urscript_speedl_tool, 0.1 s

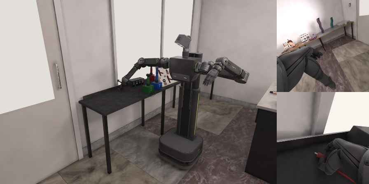R -247 737 2125, -43 90 1, 4 1 100, 2, tips 14 29 90, 15 49 91, 6 38 52, -8 35 47, -18 35 43. L 503 393 1264, -34 94 7, 56 14 81, 81, tips 13 10 103, 18 -89 104, 3 -90 105, -11 -90 102, -24 -88 86. Base. Camera 743, 0 34 94, 100 1 0

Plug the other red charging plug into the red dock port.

speedl(in_tool([-0.004, -0.144, -0.132, 0.54, -0.19, -0.10]), a=5) # right
rq_move(255) # right
set_thumb([0.000, 0.000, 0.000]) # right
set_index([0.000, 0.000, 0.000]) # right
set_middle([0.000, 0.000, 0.000]) # right
set_ring([0.000, 0.000, 0.000]) # right
set_little([0.000, 0.000, 0.000]) # right
speedl(in_tool([0.000, 0.000, 0.000, 0.00, 0.00, 0.00]), a=5) # left
rq_move(0) # left
set_thumb([0.000, 0.000, 0.000]) # left
set_index([0.000, 0.000, 0.000]) # left
set_middle([0.000, 0.000, 0.000]) # left
set_ring([0.000, 0.000, 0.000]) # left
set_little([0.000, 0.000, 0.000]) # left
set_base([0.000, 0.000, 0.00])
